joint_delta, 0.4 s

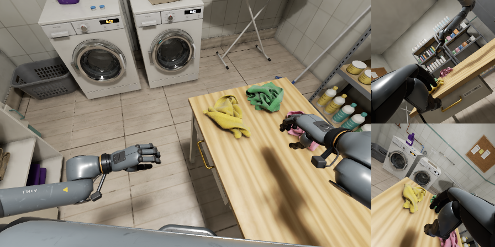R joints -37 77 2 140 26 -33 44, 441 -300 1004, 21 6 -98, 94 25 21, 40, tips 17 19 124, 26 75 125, 6 75 125, -15 75 121. L joints 3 80 -66 118 23 34 13, 356 143 901, 26 -62 -74, -31 67 -67, 29, tips 17 -24 124, 26 -70 125, 6 -70 125, -15 -70 121. Torso joints 746. Base. Head 5 55. Camera 124 6 1490, 57 5 -82, 9 -100 0

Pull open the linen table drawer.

R491497507504498501498499t500500500i500500500m500500500r500500500 L495503502504501500495499t500500500i500500500r500500500 B577500499
